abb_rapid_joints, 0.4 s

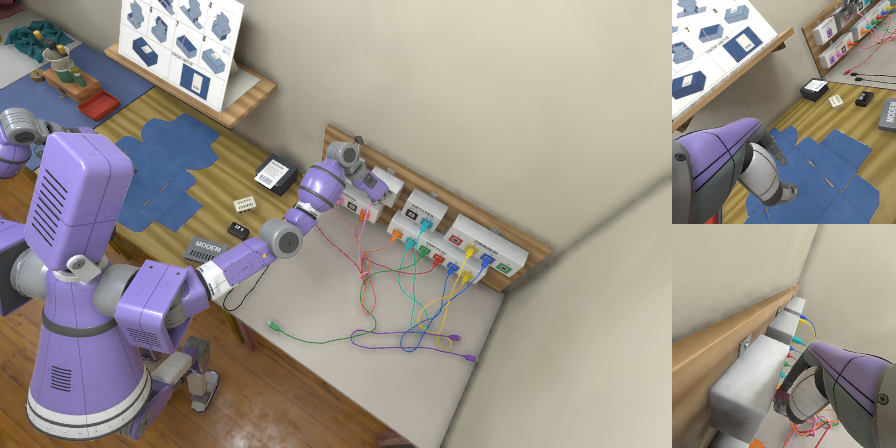R joints 108 43 -30 39 0 -99 87, 580 -626 237, 21 -14 -97, -39 -92 5, 2, tips 14 36 123, 16 60 126, 7 45 63, -10 44 56. L joints 84 59 -22 122 82 -94 15, 457 220 264, 0 -1 -100, -82 57 -1, 15, tips 15 -25 124, 15 -68 125, 6 -43 75, -10 -40 67. Torso joints 388. Base. Camera -157 -547 1251, 51 2 -86, 21 -97 10
T_ROB_R: MoveAbsJ [108.1,42.7,-30.3,39.3,-0.1,-98.6,87.5], vmax, fine, tool0;
T_ROB_R: g_MoveTo 1.9;
T_ROB_R: Set_thumb [14.5,35.9,123.5];
T_ROB_R: Set_index [15.5,60.1,125.5];
T_ROB_R: Set_middle [6.8,45.5,62.6];
T_ROB_R: Set_ring [-10.0,43.7,55.7];
T_ROB_L: MoveAbsJ [83.8,58.6,-21.7,122.2,82.3,-94.2,14.7], vmax, fine, tool0;
T_ROB_L: g_MoveTo 15.4;
T_ROB_L: Set_thumb [15.0,-25.3,124.4];
T_ROB_L: Set_index [15.1,-68.0,125.3];
T_ROB_L: Set_middle [6.2,-43.3,74.6];
T_ROB_L: Set_ring [-10.0,-40.1,66.5];
Set_torso [387.7];
Set_base [0.0,0.0,0.0];

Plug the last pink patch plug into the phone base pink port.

T_ROB_R: MoveAbsJ [108.0,42.3,-30.3,38.5,0.0,-97.7,87.7], vmax, fine, tool0;
T_ROB_R: g_MoveTo 0.5;
T_ROB_R: Set_thumb [23.9,64.9,109.5];
T_ROB_R: Set_index [22.1,28.0,109.0];
T_ROB_R: Set_middle [6.8,45.6,62.7];
T_ROB_R: Set_ring [-10.0,42.9,56.4];
T_ROB_L: MoveAbsJ [84.0,58.3,-21.9,122.0,82.1,-94.3,14.6], vmax, fine, tool0;
T_ROB_L: g_MoveTo 15.7;
T_ROB_L: Set_thumb [15.2,-24.6,124.7];
T_ROB_L: Set_index [15.6,-68.3,125.8];
T_ROB_L: Set_middle [6.1,-43.1,74.5];
T_ROB_L: Set_ring [-10.0,-40.0,66.6];
Set_base [-0.1,0.0,0.0];
